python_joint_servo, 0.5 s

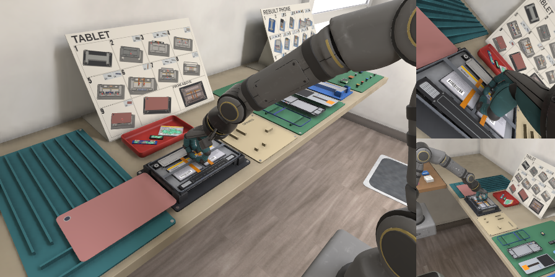R joints 29 17 28 118 -19 13 13, 508 -1 875, -5 2 -100, 100 0 -5, 0, tips 15 30 90, 16 47 91, 6 36 59. Torso joints 492. Base. Camera 123 352 1303, 58 -59 -57, -69 -72 4
arm.servo_j([0.502, 0.303, 0.487, 2.057, -0.340, 0.229, 0.235])
arm.gripper.move(0.000)
arm.move_thumb(0.015, 0.030, 0.090)
arm.move_index(0.016, 0.047, 0.091)
arm.move_middle(0.006, 0.036, 0.059)
torso.move(0.492)
base.move(0.000, 0.000, 0.000)

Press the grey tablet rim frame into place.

arm.servo_j([0.503, 0.303, 0.488, 2.058, -0.339, 0.229, 0.234])
arm.gripper.move(0.011)
arm.move_thumb(0.015, 0.023, 0.090)
arm.move_index(0.015, 0.056, 0.091)
arm.move_middle(0.006, 0.036, 0.061)
